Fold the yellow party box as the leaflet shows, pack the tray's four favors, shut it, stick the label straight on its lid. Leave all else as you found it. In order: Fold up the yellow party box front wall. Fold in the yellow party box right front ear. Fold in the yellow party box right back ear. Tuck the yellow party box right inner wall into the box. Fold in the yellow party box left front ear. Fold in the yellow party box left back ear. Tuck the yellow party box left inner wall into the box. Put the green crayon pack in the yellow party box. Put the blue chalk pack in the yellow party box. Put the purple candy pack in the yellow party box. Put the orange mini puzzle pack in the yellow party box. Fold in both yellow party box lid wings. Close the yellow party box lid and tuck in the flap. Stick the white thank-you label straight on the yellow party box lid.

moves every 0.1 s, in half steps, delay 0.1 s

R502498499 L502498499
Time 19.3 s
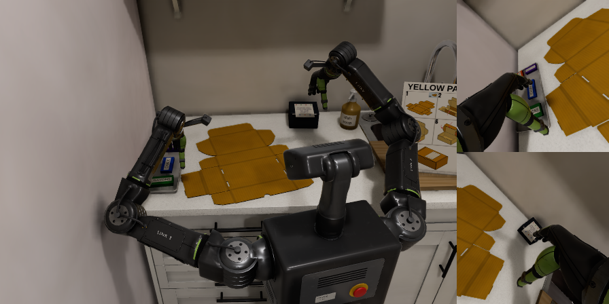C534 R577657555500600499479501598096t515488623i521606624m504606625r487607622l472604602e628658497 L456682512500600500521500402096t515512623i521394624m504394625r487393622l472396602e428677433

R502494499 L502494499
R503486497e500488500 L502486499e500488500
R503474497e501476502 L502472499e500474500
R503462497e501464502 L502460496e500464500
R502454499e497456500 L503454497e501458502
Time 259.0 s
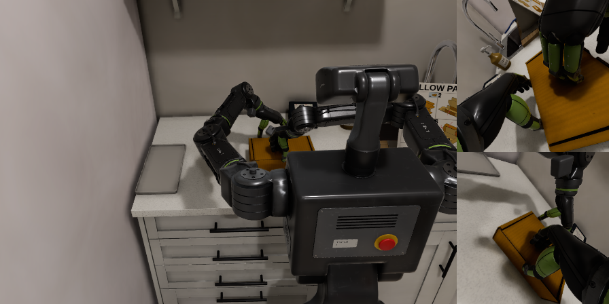C534 R539691523498600504463495593049t515515624i521579625m504579625r487580622l473582609e626637494 L538697557504600502400504492084t514502624i521403625m504403625r488403622l472402606e484655488

R499504490518502506500
R498504486528500511500e503506500
R497502484532502512500i499500500 L502498499500502500500
R495500485533502514500i499500500 L500498500
R495502485533502514500 Lt500501500
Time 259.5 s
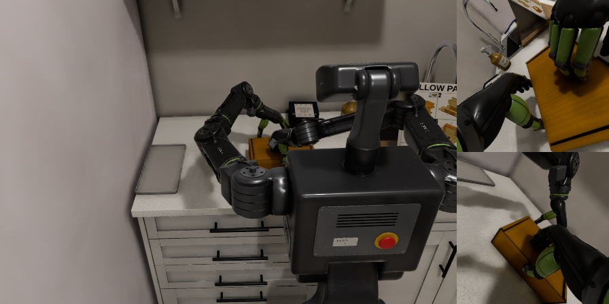C534 R538692522491596525465474590049t515515624i521579625m504579625r487580622l473582609e627639494 L538697557504600502400504493084t515502624i521403625m504403625r488403622l472402606e485654488

R498500494525500510500
R500502503512500505500 L502496496
R500502513 L502496493
R500504516 L502498490
R491502511500498500500 L488498489500498500500
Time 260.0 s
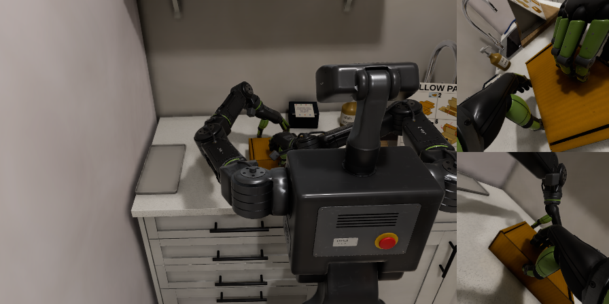C534 R537693524486591538468459585050t515514624i521579625m504579625r487580622l473582609e626643494 L538697557504600502400504493085t514503624i521403625m504403625r488403622l472402606e484655488

R473500502500492500500e481498503 L462498490500494500500t501500500
R456500498500490500500e470496502 L444498490500490500500
R451502498500490500500t499504500e466500500 L436498489500490500500t502501500
R449500496500488500500 L436498489500490500500i502501501
R452500496500488500500t500506500 L437498491500490500500t503502500i503501501
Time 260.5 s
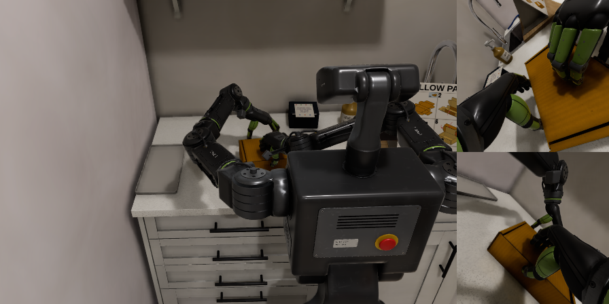C534 R528693523483592537462460583053t514511624i521579625m504579625r487580622l473582609e621643494 L526697555504600502401504485085t514502624i519402625m504403625r488403622l472402606e476656484

R452500496501488502500t501506501 L438498490500490500500i503502501
R452500496501488502500t502507501 L440498488500490500500
R452500496501488502500e468526496 L439498487498490501500i503503500
R449500496501488502500t502508500e472540495 L437498488498490501500
R451500498501488502500t503508500e471544493 L437498488500490500500
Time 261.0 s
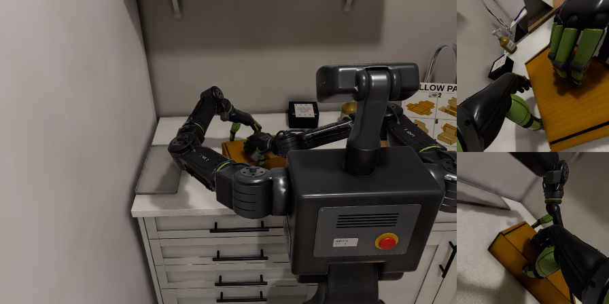C534 R515693522480592534453460579052t514512625i521579625m504579625r487580622l473582609e613645494 L510696554504600503403504475086t515503625i520403625m504403625r488403622l472402606e466656478

R451500498501488502500e471538493 L439502487500490500500i503502500
R465492493501492502500t502508499e478536493 L452494493498492501500
R487484482e493528495 L474488504
R503480482t501508499 L491486508
R508488488t500502500 Lt500500499i500500501
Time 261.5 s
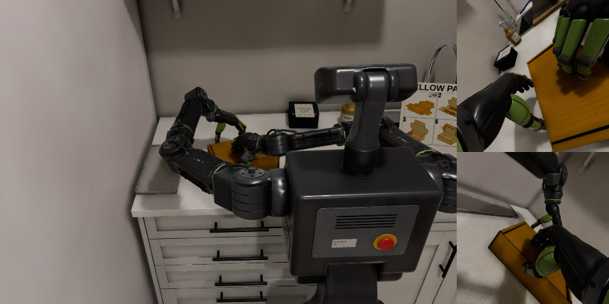C534 R506691519477592533447460575044t516520624i521579625m504579625r487580622l473582609e607654492 L497696555503600502405504468085t516504625i523405625m504403625r488403622l472402606e462655475

Rt499496500 Lt499499500i498499500
Rt499494500 L503496497
Rt499495500 Li498499500
Lt499500500i499499500
hold
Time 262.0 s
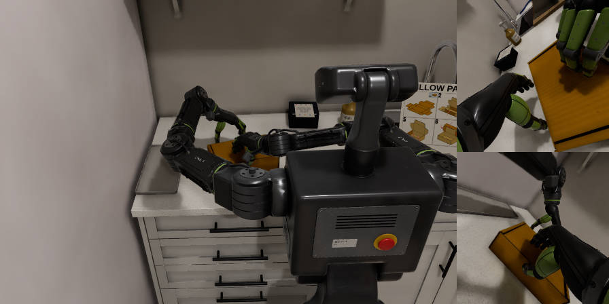C534 R506691519477591533448459575049t516515624i521579625m504579625r487580622l473582609e608654492 L497695555503600502405504468085t516503624i521403625m504403625r488403622l472402606e462655475

L504496499
hold
hold
hold
R502476499 L500460497
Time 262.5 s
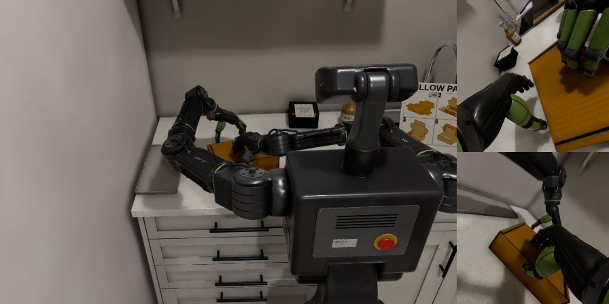C534 R506691519477591533448459575049t516515624i521579625m504579625r487580622l473582609e608654492 L498695555503600502405504468085t515503624i521403625m504403625r488403622l472402606e462655476

R507458502501502502500t499505500i500495500m500496500r500495500l500495500 L500426494502498499500t500506500i500495500m500494500r500494500l500496498
R537462521507510502500 L496438483502488499500t500507499i500496500m500492500r500493500l500495497
R570478545511518504500i500495500m500496500r500495500l500495500e548496507 L491474468500478500500i500495499r500493500
R586484558514524507500t500504500i500495500m500496500r500495500l500496500e561498506 L487492464500474500500i500497500r500497500
R589486561514524507500t501500500i500499500m500501500e561500503 L487492464499474498500
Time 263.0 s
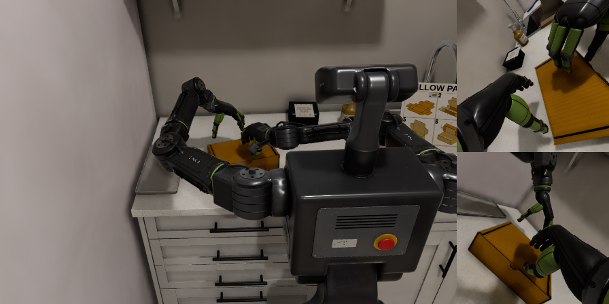C534 R516684526478589540456454577040t515519624i521574625m504575625r488575622l473577609e613651493 L496685551503600503409504458096t515510624i521398625m504396625r487396622l473400605e457652472

R588486559514524507500t501505499i500497499m500499500e558504500 L486490462499474498500e459494456
R588486559514524507500t500502500i500499500m500498500e556506497 L486492462499474498500
R586488558514526507500t500505500i500496500m500498500e551506495 L486492462500474497500
R583494560515526505500t500510498i500494499m500497499e543506495 L487494464500476497500
R579504561518526503500t500501500i500499500m500499500 L485492470502478499500
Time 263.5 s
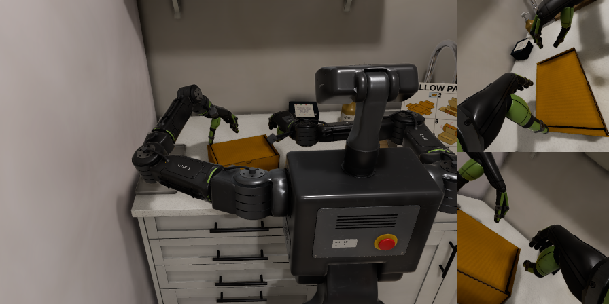C534 R539680543484582556477442578032t515524624i521570625m504572625r488572622l473574609e629652493 L492683542505600504422506438096t515510623i521398625m504396625r487395622l473400605e446651459

R579512564520526502500t500497501i500503501 L482494476502480499500
R577516566521526503500i500504501m500500501 L479494479502480499500
R578518567523528502500e515524493 L479494479502480499500
R576520564523528502500e506520495 L480494477502480499500
R574520565523526502500 L480494477502482499500
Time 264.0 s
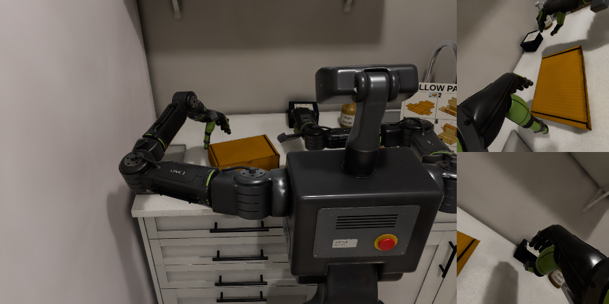C534 R561684562498569572496428569033t515523625i521571626m504572625r488572622l473574609e637658491 L486682536505600506436508424096t515510623i521398625m504395625r487395622l473400605e439650448

R557532567523518502500 L486496483502486499500
R540542566524512500500 L494496490502490499500
R519532541516506500500 L498498494
R506510516
hold
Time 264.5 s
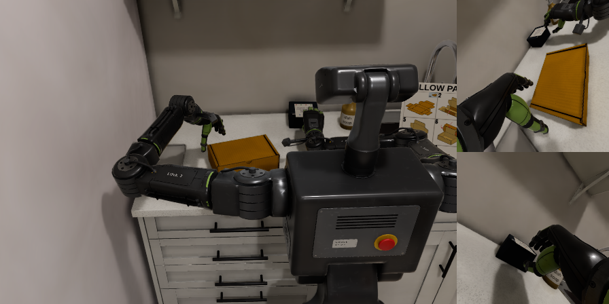C534 R572692577507556582505417556034t515523625i521571625m504571625r488572622l473574609e634666490 L483682533506600507443509418096t515510623i521398625m504395625r487395622l473400605e437649442

R502496499
L503496497
hold
hold
hold
R505500522504500499500t500505500i500495500m500495500r500495500l500495500e483498504
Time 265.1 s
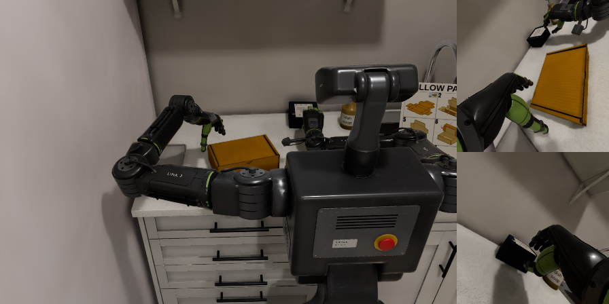C534 R572692577507556582505417556034t515523625i521571625m504571625r488572622l473574609e634666490 L483682533506600507443509418096t515510623i521398625m504395625r487395622l473400605e437649442

R508502546510502499500t500505499i500498500m500499500e467500505
R509504553510502499500t500504500i500496500m500496500
R506504544507500499500t500505499i500497500m500499500l500498500
R506500534t499500500i500498500m500497500
R505496527504500502500t500504499i500497499
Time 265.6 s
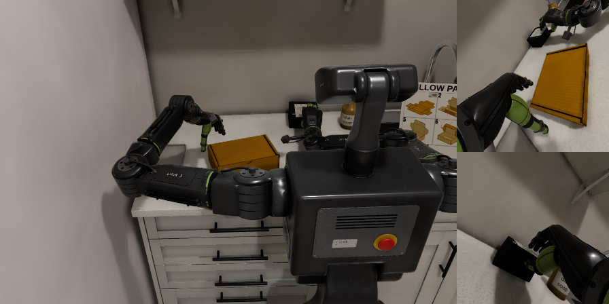C534 R573693589509551586504414551023t515528624i521566626m504568625r488567622l472569609e627666490 L483682533506600507443509418096t515510623i521398625m504395625r487395622l473400604e437649442

R505496515t500498500i500501500m500499500
Ri500501500
hold
Rt500503500i500495500m500495500r500495500l500495500
hold
Rm500495500r500494500l500495500
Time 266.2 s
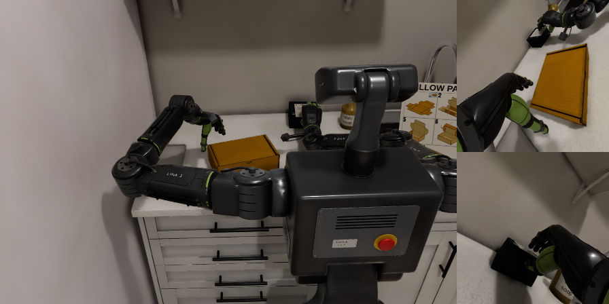C534 R574693592508550586505413550023t515528624i521566625m504566625r488566622l472568609e624667490 L483682533506600507443509418096t515510623i521398625m504395625r487395622l473400604e437649442

Rt500503501i500495500m500495500r500494500l500495500
Ri500495500m500495500r500494500l500495500
Rt500503500i500495500m500495500r500494500l500495500
Rt500506500i500495500m500495500r500494500l500495500
Rt500506500i500495500m500495500r500494500l500495500
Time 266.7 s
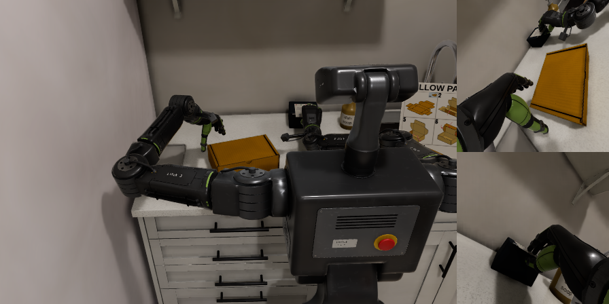C534 R574693592508550586505413550009t515533625i521557625m504557625r488556622l472560609e624667490 L483682533506600507443509418096t515510623i521398625m504395625r487395622l473399604e437649442

Rm500499500l500495500
Rt500506499i500500499r500499499
Rt500506498i500496499m500497499r500497499l501495500
Rt501511496i500493497m500495498
Rt501513495i499489496m501493497r501496498
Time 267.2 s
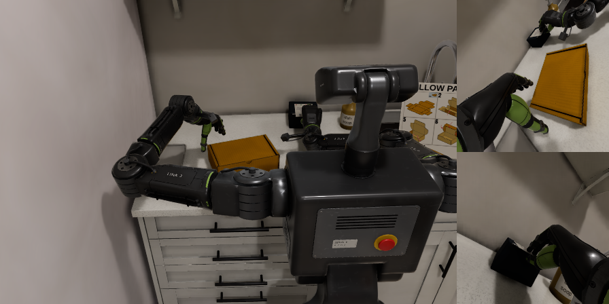C534 R574692592508550586505413549002t515538625i521555626m504556626r487553622l472553609e624667490 L483682533506600507443509418096t515510623i521398625m504395625r487395622l473399604e437649442

Rr501495498l500499500
Rm501493497l500499500
Rr501496498
Ri500491497m500494497
hold
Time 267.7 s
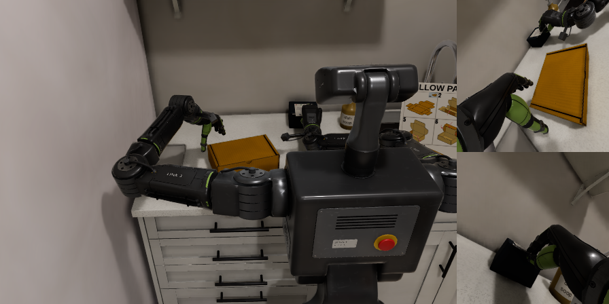C534 R574692592509549587505413549000t515540624i520553625m504554626r488552622l473549609e624667490 L483682533506600507443509418096t515510623i521398625m504395625r487395622l473399604e437649442

R502494496500500500500
R502484496503500500500
R502472493506500500500
R500462487510500499500
R499452477513500500500r499500500e510482505
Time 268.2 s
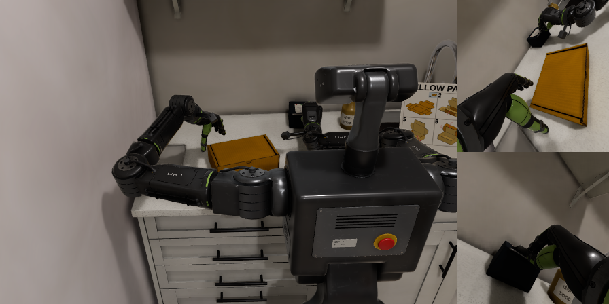C534 R574687591509546589504411545000t515542623i521553625m504553625r488549620l473549609e626665491 L483682533506600507443509418096t515510623i521398625m504395625r487395622l473399604e437649442

R501446470516500500500
R499442456513500500500
R495446439507500499500
R487450427503498500500e530480501
R472458418500496500500e517482501
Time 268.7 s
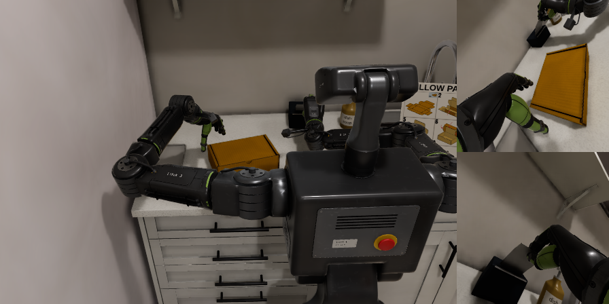C534 R572673578508537592503407537000t515542623i521553625m504553625r487550621l473549609e634660491 L483682533506600507443509418096t515510623i521398625m504395625r487395622l472399604e437649442

R448474421500492500500e494492502
R428486428500488500500e474500504
R417496434497484500500e461508504
R417498434497484500500e459506504
R420496431500484500500t501509497i499491496m500496498r501499500e457508502
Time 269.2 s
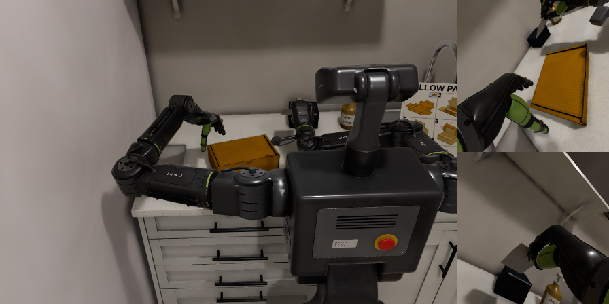C534 R555670561499539592499408539000t515542623i521553625m504553625r487550621l473549609e630659492 L483682533506600507443509418096t515510623i521398625m504395625r487395622l472398604e437649442

R420496431500484500500e452506502
R420496431498484501500e448504500
R419496433497484500500e443504498
R419496433497486500500
R420496434498486501500e444532487
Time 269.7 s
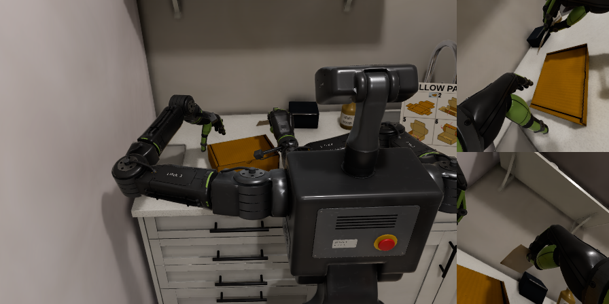C534 R532670544486540591493408539000t515540624i520551625m504552625r488549621l473549609e618661492 L483682533506600507443509418096t515510623i521398625m504395625r487395622l472398604e437649442

R419494433500484500500e445558476
R428496438500484500500e451566471
R455498460e468544478
hold
R500498497
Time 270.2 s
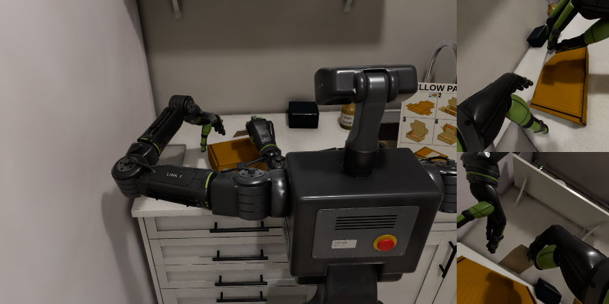C534 R514669530476541588489409539000t515540624i520551625m504552625r488549621l473549609e605673487 L483682533506600507443509418096t515510623i521398625m504395625r487395622l472398604e437649442

R504500499
hold
hold
hold
R503508500500502500500
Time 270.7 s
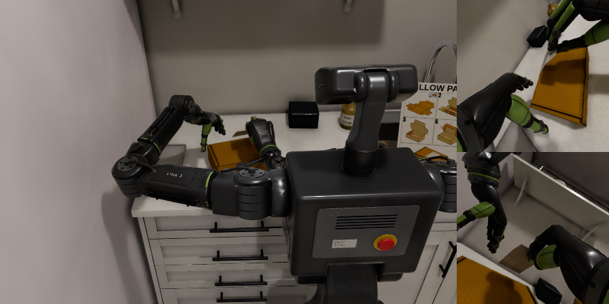C534 R514670530476540588489409539000t515540624i520551625m504552625r488549621l473549609e605673487 L483682533506600507443509418096t515510623i521398625m504395625r487395622l472398604e437649442

R503520503502504499500e492522488
R503526503500506497500e489532484
R501524502500506497500e487528485
R503516500500504500500i500493497m500498499e491516489
Re496506495
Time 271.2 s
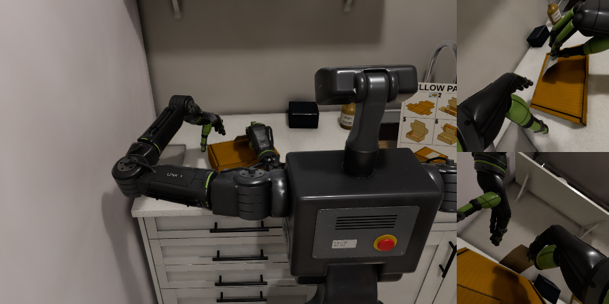C534 R514675531481540589489409539000t515540624i520551625m504552625r488549621l473549609e603678484 L483682533506600507443509418096t515510623i521398625m504395625r487395622l472398604e437649442

R503500497
hold
hold
R502510496
R503522492e497524487
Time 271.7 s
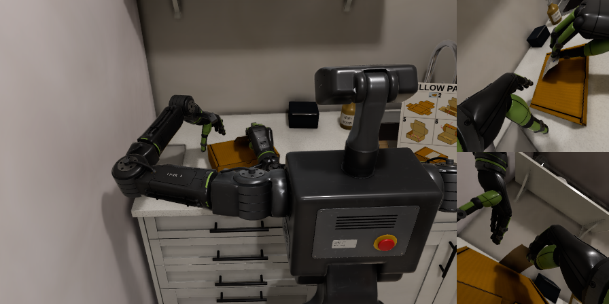C534 R514677531481541589490409539000t515541624i521551625m504552625r488549621l473549609e603679483 L483682533506600507443509418096t515510623i521398625m504395625r487395622l472398604e437649442

R505526488e500536479
R507526486e500530482
R505526485e498522486
R505528485e500528482
R505526485e500534476
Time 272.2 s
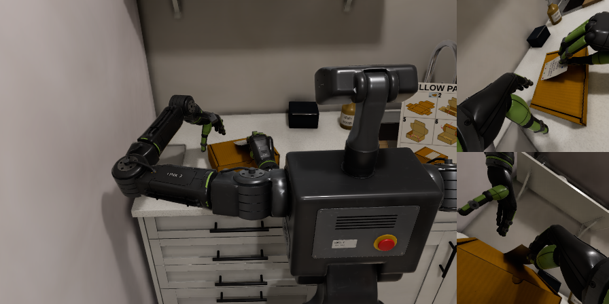C534 R515684528481541589490409539000t515541624i521551625m504552625r488549621l473549609e604686480 L483682533506600507443509418096t515510623i521398625m504395625r487395622l472398604e437649442

R507524486e500528479
R505514490e499514490
R503504495e497504497
Re496500501
hold
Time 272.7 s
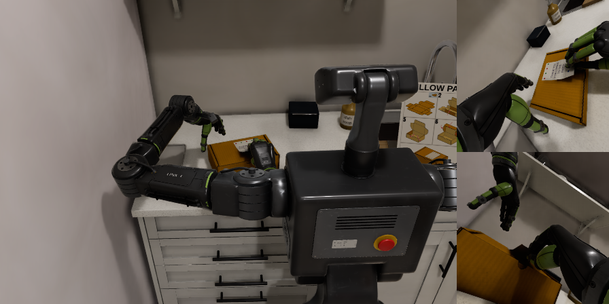C534 R515688526481540589490409539000t515541624i521551625m504552625r488549621l473549609e605691476 L483682533506600507443509418096t515510623i521398625m504395625r487395622l472398604e437649442

L509498498498500501500
L541502499492496507500
L578508502485492510500
L598510503482488513500
L593510502482488513500e539498570
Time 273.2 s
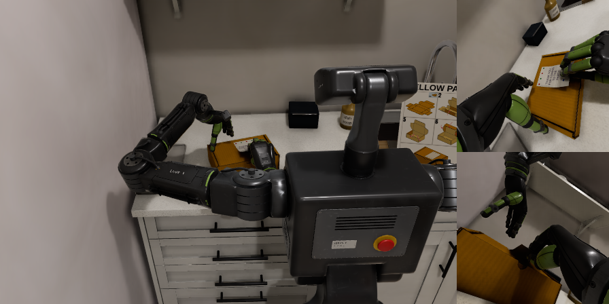C534 R515688526481541589490409539000t515541624i521551625m504552625r488549621l473549609e605691476 L496684533499600498447498415096t515510623i521398625m504395625r487395622l472398604e442650452

L560514499488494508500e526498543
L524518498
L503522497
L500520497
L502520499
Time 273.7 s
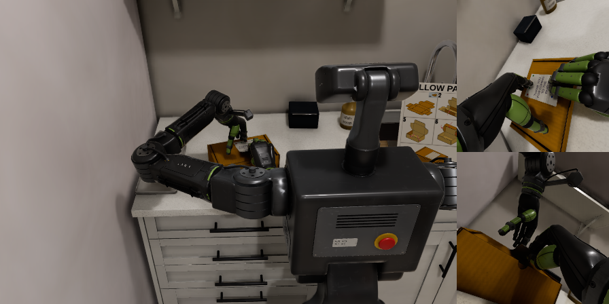C534 R515689526481541589490409539000t515541624i521551625m504552625r488549621l473549609e605691476 L503689533496600493450492414096t515510623i521398625m504395625r487395622l473398604e445651458

L503518497
L503514497
hold
hold
R501494502486500496500t501508497i500495498 Lm500498501
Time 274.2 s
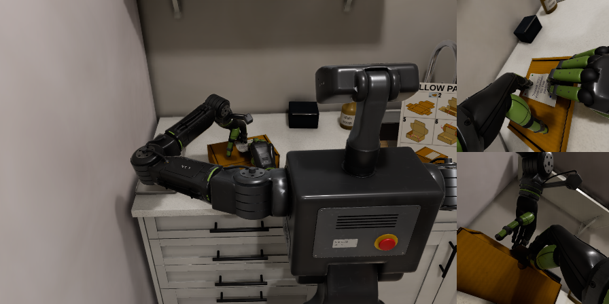C534 R515688526481540589490409539000t515541624i521551625m504552625r488549621l473549609e605690476 L504690533497600495450494414096t515510623i521398625m504397625r487395622l473398604e445651457

R501490504472498495500t500503499i500498499m500499500
R501488507466496495500t500499500i500501500m500501500r500501500l500501500 Lm500497501
R501490507467496492500t500497500i500503500m500503500r500504500l500504500e497478521
R501490507467498492500t500495500i500505500m500506500r500506500l500505500e495462531 Lm500496501
R500488506467498492500t500488500i500511500m500511500r500514501l500516500e493454529
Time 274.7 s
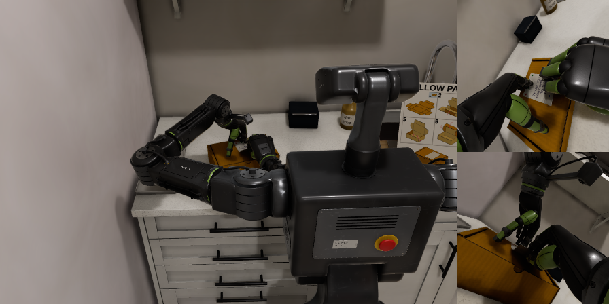C534 R515687527482562576484422560000t515539624i521553625m504554625r488551621l473551609e605688478 L504690533497600496450495414096t515510623i521398625m504397625r487395622l473398604e445652457

R500488506465498493500t500487500e494452526
R501492504467498492500t500488500e494452524
R501496502467498492500i500503501l500504500e493452522 Lm500495500
R500496497469498492500t499495501r499501500e490454519
R504496486476500494500e493466514 Lm500494500
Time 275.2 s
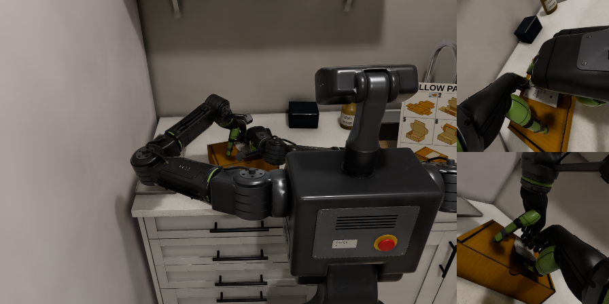C534 R515687528487585551478448582025t515524624i521564625m504564625r488564622l473566609e603674486 L504690534497600496450495414096t515510623i521398625m504398625r487395622l473398604e445652457

R507496484487500498500t499503501e499478508 Lm500493500
R505498488494500500500t500506500r500501500e501488504
hold
L502512499494500502500
Lm500493500
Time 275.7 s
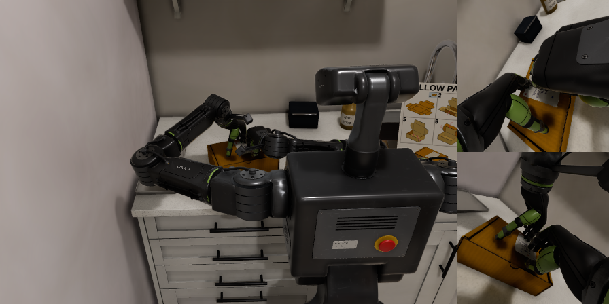C534 R516687525488588545477453585021t515528625i521564626m504564625r487565622l473566609e603670487 L504690533497600495450495414096t515510623i521398625m504397625r487395622l473398604e445652457

Rt500501500
Lm499493500
R501500502
R501500504
hold
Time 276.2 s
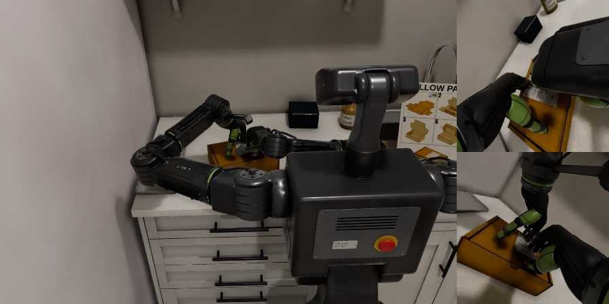C534 R515687525488588545477453585020t515529625i521564626m504564625r487565622l473566609e603670487 L504690533497600496450495414096t515510623i521398625m504396625r487395622l473398604e445652457

Lm499492500
hold
hold
hold
hold
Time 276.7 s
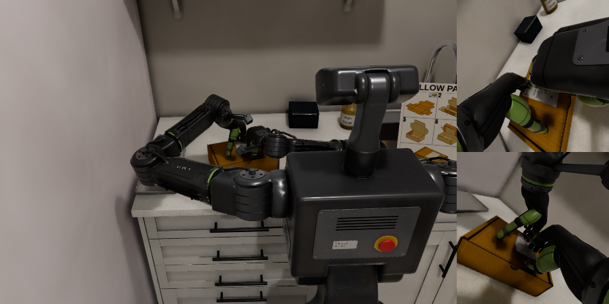C534 R515687526488588545477453585020t515529625i521564626m504564625r487565622l473566609e603670487 L504690533497600496450495414096t515510623i521398625m504395626r487395622l473398604e445652457

R499500474513500502500t500503499i500498499r500497500l500498500e497498500
R497504450524500506500t500508498i500495499m500499500e495504497
R495504439531500508500t500503499i500498499m501500500e491514492 L502512496
R495504441529500509500t500506499i500497500m500499500 Lm499496499
R495504441528500508500t501509498i500496499m500498500e482530482 Lm500497500
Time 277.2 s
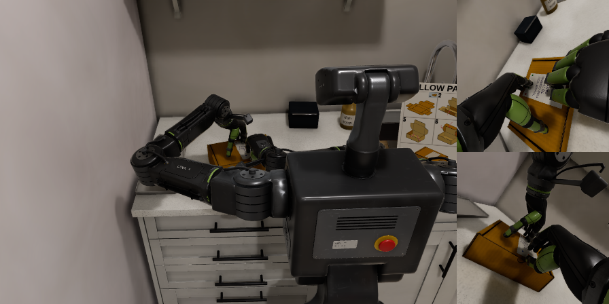C534 R514687516484579560480438576013t515534623i521561625m504564625r487562622l472565609e602672486 L504690533497600496450495414096t515510623i521398625m504393625r487395622l473398604e445652457

R496508446528500508500t501510497i500495499m500497499e481542474
R497526463528500508500t499495502i500502501m500498501e491552471 Lm500498500
R498546483529500509500e501558467 L503508497m500499500
R500558497531500508500t499490503m500500501e507564462 L503506497
R501558504528500508500e509564458 Lm500500501
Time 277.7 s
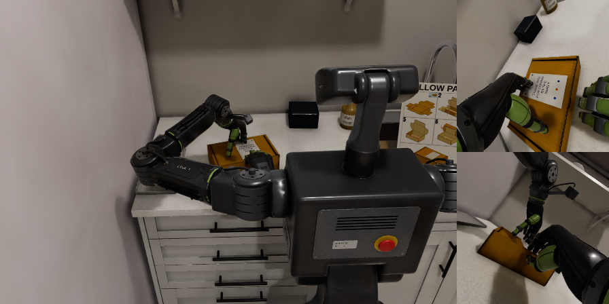C534 R512694507479559578485419557012t515534624i521561625m504562626r487562622l473564609e600683480 L504690533497600495450494414096t515510623i521398625m504393625r487395622l473398604e445652457

R499538508517500504500e505544469 Lm500500501
R497516515e501522483 L502506496
R496506520e499512490 Lm500501501
R498504520e501508492 L502506493
R499502511 L506506479
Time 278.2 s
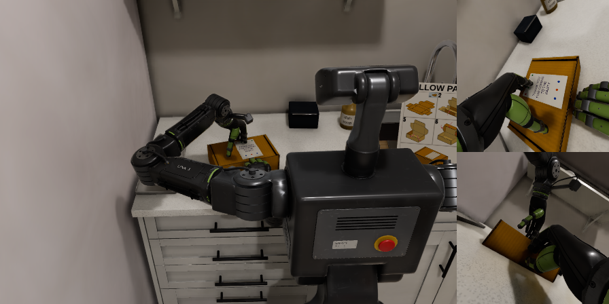C534 R511702512478550584487413548015t515532625i521561626m504561626r487562622l473564609e601694473 L504690533497600495450494414096t515510623i521398625m503393625r487395622l473398604e445652457

L510506465m501503501
Rm500501500 L512506456
Ri500502500 L511506454m502506501
L513506454m502507502
Rm500501500 L513506454m502507502
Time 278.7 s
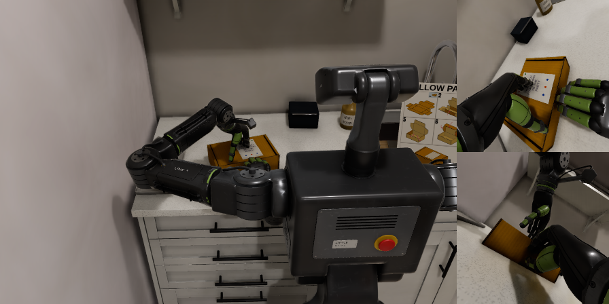C534 R511702512478550584487413548014t515532625i521561625m504561625r487562622l473564609e601694472 L506690525497600495450494414096t515510623i521397625m503392625r487395622l473398604e442651454

L515506453m502508502e491494484
Ri500502501 L514508451i500498499m502509502e490492482
Rm500502501 L512508453
Ri500503501 L510506457m501507501
Rm500500501 L508506472i500497499
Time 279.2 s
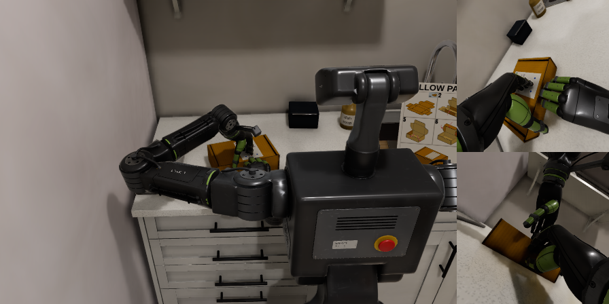C534 R511702512478550584487413548015t515532625i521561625m504562625r487562622l473564609e601694472 L509690514497600495450494414096t515510623i521399626m504396626r487395622l473398604e439650448

hold
L502506493
Rm500501500
Lm501504501
L504506489
R503496495i501504501 L505500485m501503500
R509490471497500500500e506520482 L504476486
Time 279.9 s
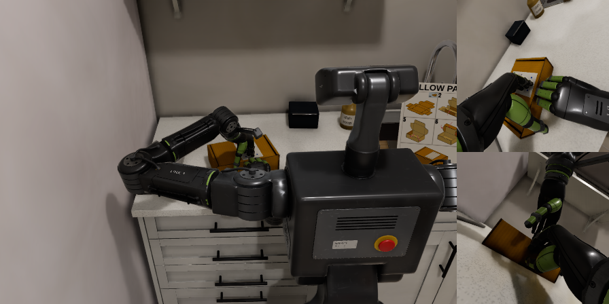C534 R511702512478550584487413548015t515532625i521561625m504562625r487562622l473564609e602694472 L509691511497600494450494414096t515510623i521398625m504397626r487395622l473398604e439650447

R521482448493500498500i501503500e516542463 L497448490498500501500
R550466460494496500500i500499500e547550463 L463438482507496496500m499498500
R577454492498494501500i499497499e578532483 L426446469515494493500m499496500
R589450508501492502500 L406450464521492490500
R588448511502492499500 L403452464521492490500
